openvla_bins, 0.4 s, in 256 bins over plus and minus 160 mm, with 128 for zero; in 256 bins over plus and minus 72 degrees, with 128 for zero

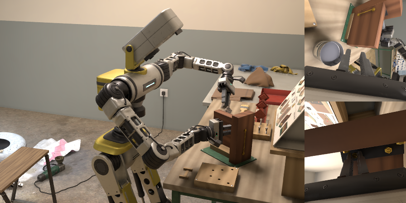R 379 126 1735, 94 -13 32, 3 96 29, 12. L 380 4 1961, -16 85 -50, -57 -49 -66, 24. Base. Camera 1667, 0 -94 -33

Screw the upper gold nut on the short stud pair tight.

128 127 128 152 122 144 63 128 128 128 128 128 128 56 128 128 128
